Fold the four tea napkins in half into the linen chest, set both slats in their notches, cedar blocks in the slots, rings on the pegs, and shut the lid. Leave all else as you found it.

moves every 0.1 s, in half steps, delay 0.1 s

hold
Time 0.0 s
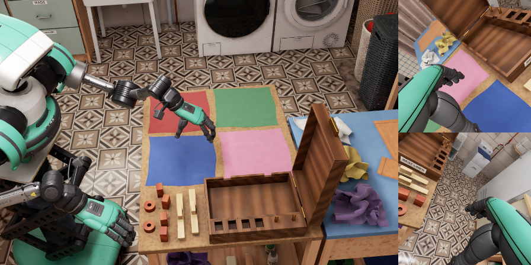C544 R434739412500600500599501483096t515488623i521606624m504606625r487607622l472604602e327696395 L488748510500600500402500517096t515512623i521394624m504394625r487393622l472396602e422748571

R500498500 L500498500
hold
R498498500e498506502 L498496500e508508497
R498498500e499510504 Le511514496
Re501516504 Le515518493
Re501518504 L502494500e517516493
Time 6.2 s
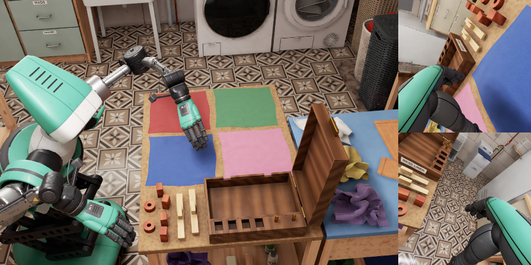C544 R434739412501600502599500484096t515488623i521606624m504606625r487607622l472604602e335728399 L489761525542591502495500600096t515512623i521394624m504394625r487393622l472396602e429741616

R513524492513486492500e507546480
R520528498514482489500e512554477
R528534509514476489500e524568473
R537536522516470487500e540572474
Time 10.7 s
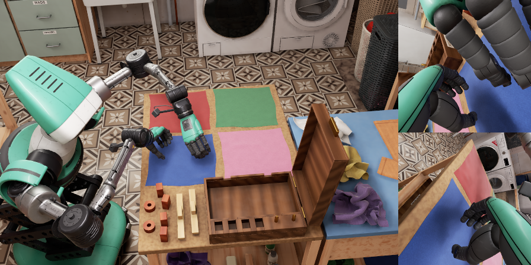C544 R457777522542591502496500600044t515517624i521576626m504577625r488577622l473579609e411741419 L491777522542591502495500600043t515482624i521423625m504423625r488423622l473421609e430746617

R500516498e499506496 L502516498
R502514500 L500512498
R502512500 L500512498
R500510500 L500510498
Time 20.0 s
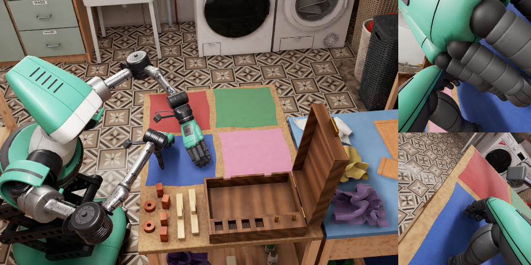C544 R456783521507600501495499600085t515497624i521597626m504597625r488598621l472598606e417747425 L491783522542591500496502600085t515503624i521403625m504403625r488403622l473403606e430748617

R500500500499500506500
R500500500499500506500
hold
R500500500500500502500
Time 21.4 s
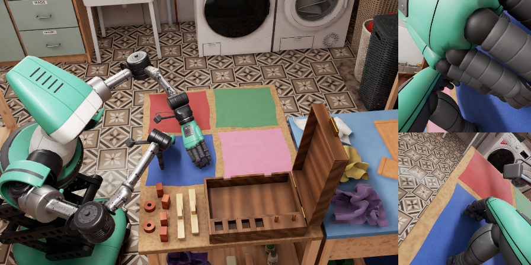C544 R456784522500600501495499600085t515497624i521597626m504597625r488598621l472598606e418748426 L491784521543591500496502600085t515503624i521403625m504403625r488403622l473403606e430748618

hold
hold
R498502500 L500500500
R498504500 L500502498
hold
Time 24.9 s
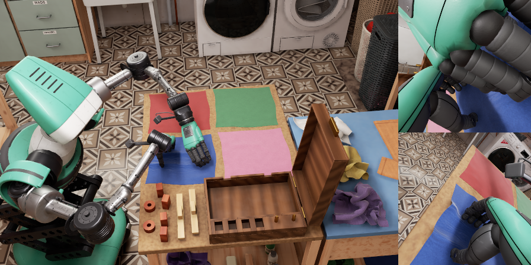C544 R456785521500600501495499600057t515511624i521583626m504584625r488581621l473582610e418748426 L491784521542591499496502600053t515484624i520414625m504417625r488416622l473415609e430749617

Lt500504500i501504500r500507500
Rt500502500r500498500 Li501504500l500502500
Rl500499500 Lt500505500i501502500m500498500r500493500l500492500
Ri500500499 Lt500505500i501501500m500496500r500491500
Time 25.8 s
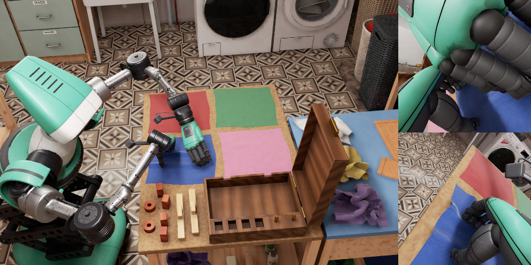C544 R456785521500600501495499600057t515511624i521584625m504582625r488578621l473580609e418748426 L491784521542591499496503600062t515491624i520413625m504415625r488414622l473412609e430749618

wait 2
Li501502501
L500498500t500504500i500498501m500496500r500496500l500497499
L500492502t500509500i500491501m500491500r500491500l500492498
L500488502500500502500i500490500
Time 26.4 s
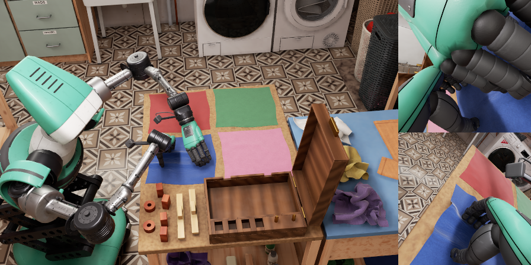C544 R456785521500600501495499600057t515511624i521584626m504582625r488578621l473580609e418748426 L491784521542591499496503600063t515492624i522415626m504414625r488413622l473412609e430749618

L500488502501500504500
L500492500501500508500i499499499
L502496500500500510500
L502498500500500512500
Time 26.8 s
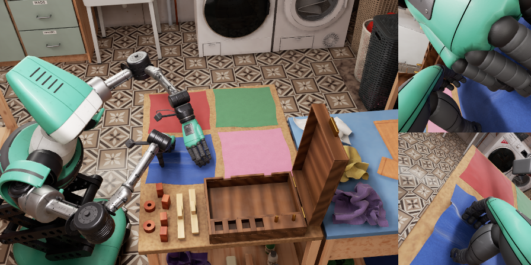C544 R456785521500600501495499600057t515511624i521584626m504582625r488578621l473580609e418748426 L491782521538592500496502600079t515501624i521406626m504406625r488405622l473405607e431748616

Rt500501500 L502498500501500514500
L502498500501500514500
L502500500500500512500
L500500500500500512500
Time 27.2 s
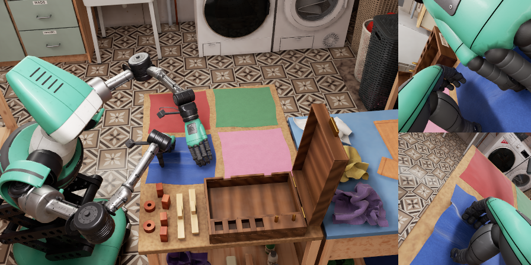C544 R456785521500600501495499600057t515511624i521584626m504582625r488578621l473580609e418748426 L491782521529596500496501600079t515501624i521406625m504406625r488405622l473405607e433748614

L500498500501500514500
L502498502500500512500
L502500502500500510500
L500504500500500510500
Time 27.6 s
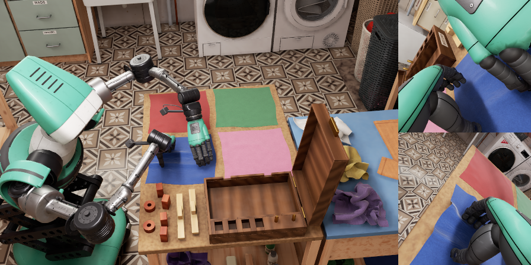C544 R456785521500600501495499600057t515511624i521584626m504582625r488578621l473580609e418748426 L491782522521598500496501600079t515501624i521406625m504406625r488405622l473405607e434748612

L500510500
L500514500
hold
hold
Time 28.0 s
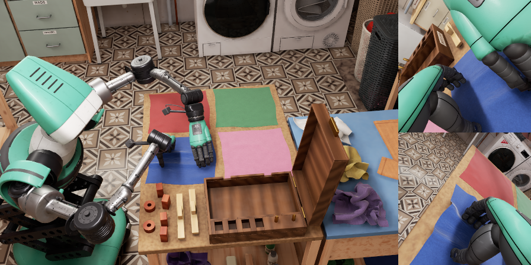C544 R456785521500600501495499600057t515511624i521584626m504582625r488578621l473580609e418748426 L491784522517599500496501600079t515501624i521406625m504406625r488405622l473405607e435749611

hold
L500502500
hold
L500502500
hold
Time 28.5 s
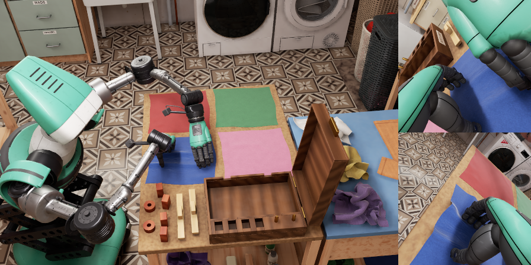C544 R456785521500600501495499600057t515511624i521584626m504582625r488578621l473580609e418748426 L491785522517599500496501600079t515501624i521406625m504406625r488405622l473405607e435749611

hold
L498502500
hold
L500502500
Li501500500
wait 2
Lt500494500i500506500m500506500r500504500l500511502
Lt500489500i500512500m500511500r500510500
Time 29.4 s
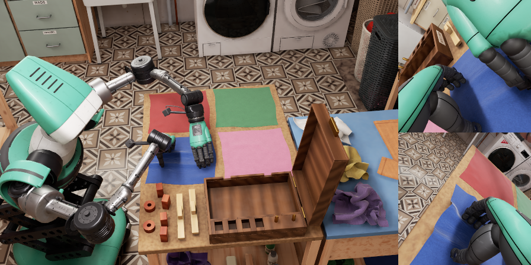C544 R456785521500600501495499600057t515511624i521584626m504582625r488578621l473580609e418748426 L491785522517599500496501600079t515501624i521406625m504406625r488405622l473405607e435749611

L498504500t500496500i500503500m500501500r500507500l500503501
Lt501492500i500506500m500501500r500506500l500500501
L500504502t501491500i500507500m500502500r500505500l500502500
hold
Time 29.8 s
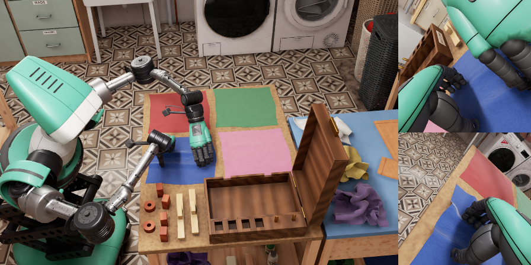C544 R456785521500600501495499600057t515511624i521584626m504582625r488578621l473580609e418748426 L491785521517598499496501600067t514494624i520411625m504411625r488414622l472412609e435749611

Lt501492500i501507501m500503500r500503500l500503500
Lt501492500i501507501m500503500r500503500l500503500
Li500508500m500503500r500504500l500504500
Lt500495500i500508500m500504500l500504500
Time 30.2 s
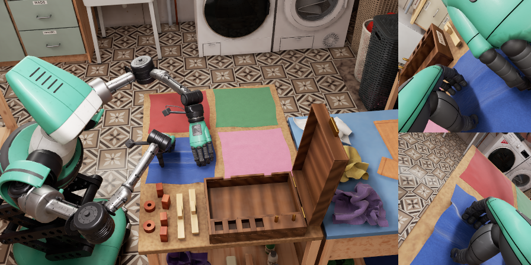C544 R456785521500600501495499600057t515511624i521584626m504582625r488578621l473580609e418748426 L491784521517599499496501600055t515485624i521414626m504416625r488419622l473417609e435749611

Lt500497500r500504499l500503500
Lt500498500m500503500l500503500
Lr500503500l500503500
Lt500501500r500502500
Lm500501500r500502500l500502500
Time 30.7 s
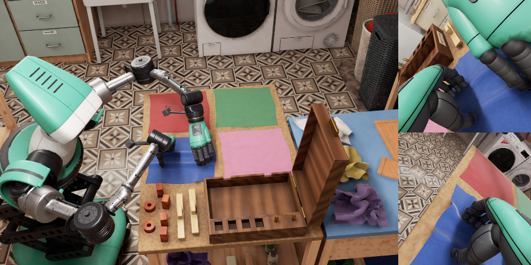C544 R456785521500600501495499600057t515511624i521584626m504582625r488578621l473580609e418748426 L491784521517599499496502600048t515483624i520417626m504421625r488426621l473425609e435750611

hold
Lt500501500
hold
Rt501505500i500498500m500499500 Lt500497500i501507500m500501500
Rt501509500i500496500m500497500 Lt500494499i500509499m500502499
R500502502t501510499i500496500r500499500l500499500 L500504502t501493499r500501500
Rt501509499i500496500m500497500r500498500l500498500 Lt501494499i500510499m500503500r500502500l500502500
Rt500508499i500495500m500496500r500496500l500496500 Lt500496499m500503500r500503500
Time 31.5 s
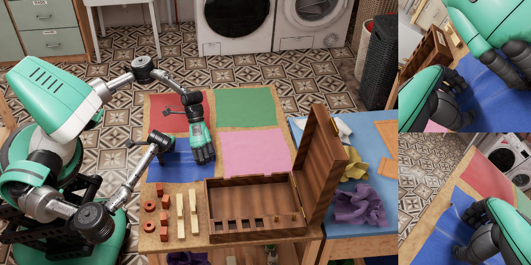C544 R456785521500600501495499600046t515518624i521580626m504580625r488577621l473579609e418748426 L491784521517599499496501600038t516476624i520422625m504424625r488427621l473425609e435750611

R500502500t500507499m500496499r500496500l500496500 L501504504t500497500i501507500m500503500l500503500
Rt500506499i500496499m500496499r500496500l500496500 Lt500497500i501507500m500503500r500503500
Rt501505500i500496500m500496500r500496500l500496500 Li500507500l500503500
Rt500504500i500496499m500496500 Lt500497500i500508499m500502500r500503500
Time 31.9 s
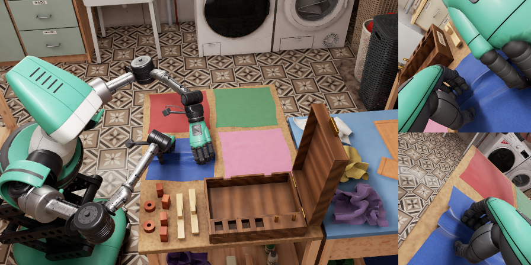C544 R456785521500600501495499600036t515525623i521576625m504576624r488573621l473575609e418748426 L491784521517599499496502600032t516473623i521424626m504427625r488430621l473428609e435750611

Rt500503500i500496500r500497500l500498500 Li500509499m500503500l500503500
Rt500503500i500496500m500496500r500496500l500497500 Lt500497499r500502500
Rt500503500i500497500 Lt500497499i500507499m500503500r500502500l500503500
Rt500503499i500497499m500496500r500496500l500497500 Li500507499r500503500
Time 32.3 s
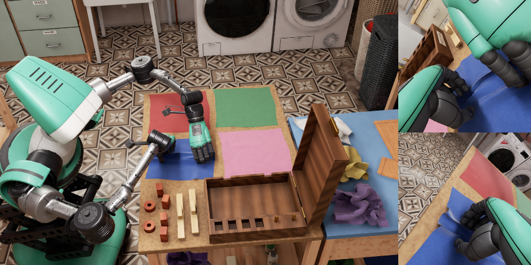C544 R456785522501600501495499600028t515529623i521571625m504572625r488570621l473571609e418749426 L491784521517599499496502600026t516470623i521429625m504430625r488433621l473431609e435750611

Rt500504500i500497500m500496500r500496500l500497500 Ll500502500
Rt500503500r500496500l500497500 Lt500499500m500501500
Ri500498500m500498500 Lt500498500i500505499m500501500l500501500
Rt500502500i500497500m500498500r500497500l500497500 Li500505499m500501500r500501500l500501500
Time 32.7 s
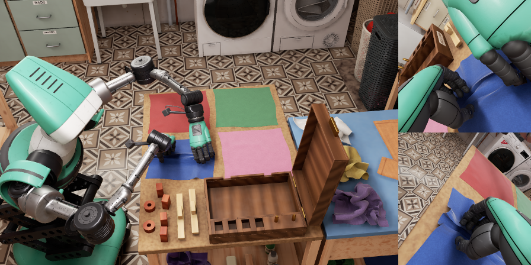C544 R456785521501600501495499600020t516533623i521568625m504568625r488566621l473568610e418749426 L491784521517599499496501600022t516468623i521431625m504432625r488436621l473433609e435750611

Rt500499500i500498500r500497500 Lm500501500l500501500
Rl500497500 Ll500501500
Rt500498501m500499500r500498500 Lt499502501i500504500r500501500l500501500
Rt500498501i500499500 Lt499503501i500503500l500501500
Ll500501500
Rr500499500l500499500 Lt500502501r500501500l500501500
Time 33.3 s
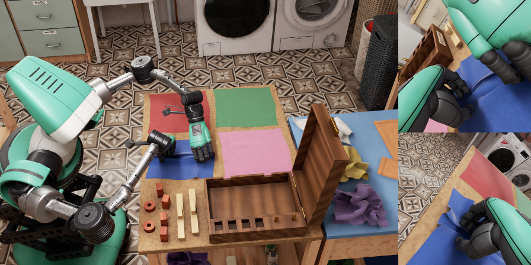C544 R456785521500600501495499600020t515532624i521567625m504566625r488562621l472564610e418749426 L491784521517599499496501600021t516469623i520432625m504433625r488437621l473435609e435749611

Lt500502501
Rt500498500 Ll500501500
Lt500501500r500501500
Lt500501500
hold
Rt500498501i501500500l500501500 Lt500501500i501502500m500500501
Rt499490502i500507501m500508502r499510502l499509501 Lt500507501i501495501m500494501r499492501l500495501
Rt499477502i500520501m500517502r499524502l497522501 Lt500518501i501485501m500484501r499484502l498480502
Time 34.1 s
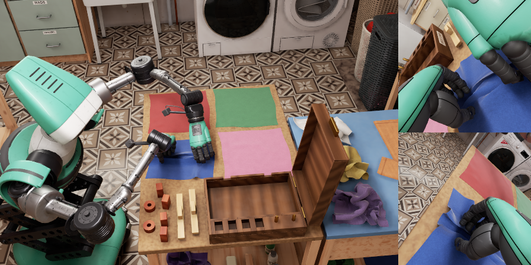C544 R456785522500600501495499600023t515530624i521569626m504567625r488564622l472566610e418749426 L491784521517599499496501600027t515474624i521432625m504432625r488437622l472435609e435749611

Rt500469500i500526500m500528500r500530500l500528498 Lt500523500i500480500m500479500r500473500l498476500
Rt500470499i500522499m500524499r501520499l499522496 Li500478499l500483498
Rt501476497i500510499m500519498r500513498l502512496 L500506498502500500500i500480499m500492499l502490497
Rt500490498m500514498r500506499 L500504498i500484499r500496499
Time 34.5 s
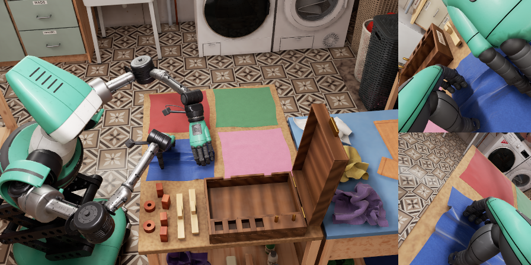C544 R456785521500600501495499600079t515499625i521595626m504591625r488592622l470594608e418748426 L491784522517599499496501600066t515495625i521415625m504412626r488412622l472413610e435750611

Rt500501500m500511499 Li501488499
Lr500499500
Rt500504501m500497501 Li500501500
Rt500504501m500497501r500498500l500499501 Li500506501
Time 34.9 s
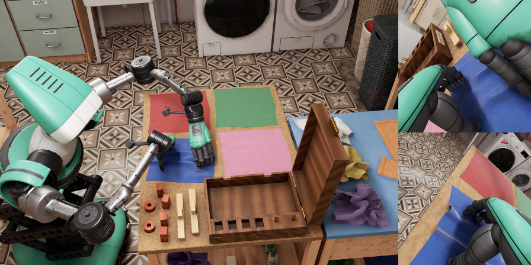C544 R456785521500600501495499600089t515496624i521596626m504604624r488596622l472597606e418749426 L491785522517598500496500600075t515497624i521402624m504410625r488409621l472407608e435749611

Rt500508501i500497500m500496501r500497500l500498501 Li500507501
Rt500511501i500496501m500497501 Li500508501
Li500508501
Ri500497500m500497500r500498500l500498501 Li500507501
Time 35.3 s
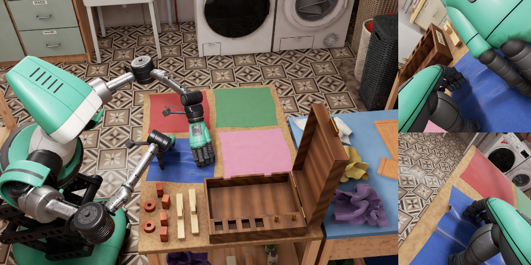C544 R456785521500600501495499600078t515504625i521593626m504600626r488593622l472595607e418748426 L491785521517598500496501600073t515497624i521407625m504410625r488409621l472407608e435749611

Rt500503500i500499500 Li500507501
Rt500501500
Rr500498500l501499500 Li500507500
Rt501500500i500501499
Rt500499500
hold
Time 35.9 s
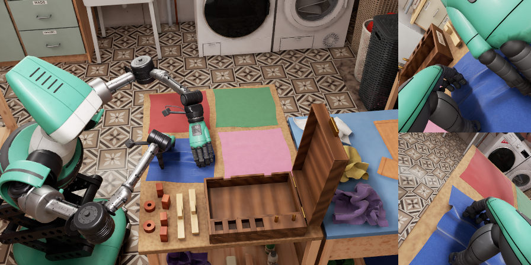C544 R456785521500600501495499600076t515504625i521591626m504598625r488591622l473592608e418748426 L491785521517598500496501600071t515497624i521410625m504410625r488409621l472407608e435749611

Rl500499501
Li500504501
hold
hold
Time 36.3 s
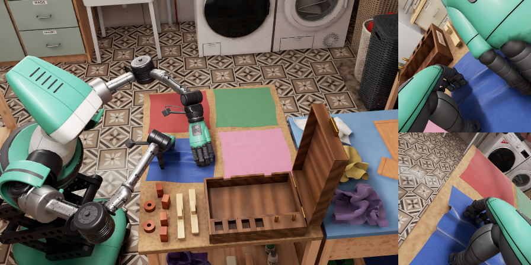C544 R456785521500600501495499600077t515503625i521592625m504597625r488590622l473591609e418748426 L491784521517598500496501600071t515497624i521411626m504410625r488409621l472407608e435749611

hold
Rt500499499
Li501503500
Rr500499500
Rt500501500i500499500m500499500r500498500l500499500
Rm500498500
R500498500i500499500 L500502500
R500492500i500499500r500499500 L500494500i500502500
